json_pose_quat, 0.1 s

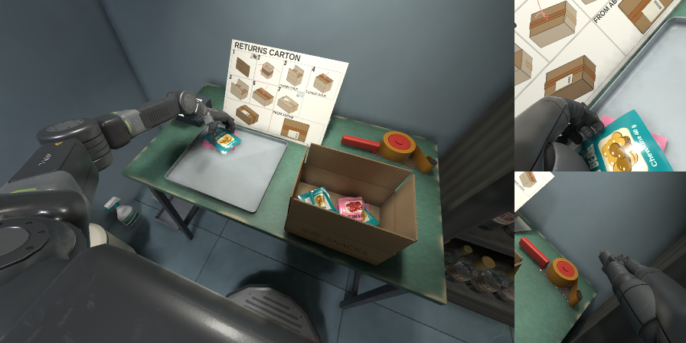R 427 -362 1041, 27 7 -96, 93 25 28, 30, tips 56 104 75, 27 144 97, 4 154 102, -17 145 98, -40 123 85. L 580 386 793, -3 -7 -100, -93 38 0, 69, tips 15 -5 124, 21 -90 126, 4 -90 125, -13 -90 121, -27 -92 108. Base. Head 22 53. Camera 71 28 1401, 54 23 -81, 38 -92 -1
{"right": {"position": [0.427, -0.362, 1.041], "rotation": [0.086, 0.602, 0.786, 0.113], "gripper": 0.030, "thumb": [0.056, 0.104, 0.075], "index": [0.027, 0.144, 0.097], "middle": [0.004, 0.154, 0.102], "ring": [-0.017, 0.145, 0.098], "little": [-0.040, 0.123, 0.085]}, "left": {"position": [0.580, 0.386, 0.793], "rotation": [0.031, 0.558, -0.829, 0.019], "gripper": 0.069, "thumb": [0.015, -0.005, 0.124], "index": [0.021, -0.090, 0.126], "middle": [0.004, -0.090, 0.125], "ring": [-0.013, -0.090, 0.121], "little": [-0.027, -0.092, 0.108]}, "base": [0.000, 0.000, 0.000], "head": [0.392, 0.924]}

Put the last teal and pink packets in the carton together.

{"right": {"ring": [-0.017, 0.145, 0.097]}, "left": {"position": [0.580, 0.386, 0.788], "rotation": [0.029, 0.559, -0.829, 0.019], "gripper": 0.070, "little": [-0.027, -0.092, 0.109]}, "head": [0.391, 0.924]}
